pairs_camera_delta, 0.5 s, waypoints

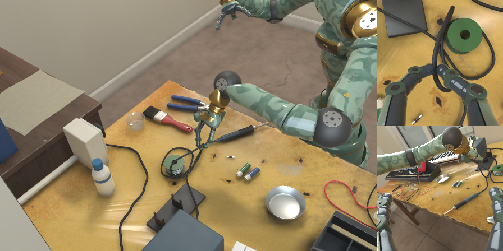R 130 -305 1089, 4 75 -66, -90 32 30, 83, tips 0 -50 96, 0 49 97. L 27 47 955, -38 85 37, -60 -53 59, 1, tips 0 2 97, 0 -9 97. Camera 792, -7 -71 -70

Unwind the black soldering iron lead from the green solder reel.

R: position x=+0 y=+0 z=+0 rotation rx=+0.0 ry=+0.0 rz=+0.1 | L: position x=+48 y=+59 z=+7 rotation rx=+0.6 ry=+0.4 rz=-0.4 grip=-1 thumb thumb_x=+0 thumb_y=-31 thumb_z=-31 index index_x=+0 index_y=+40 index_z=-41
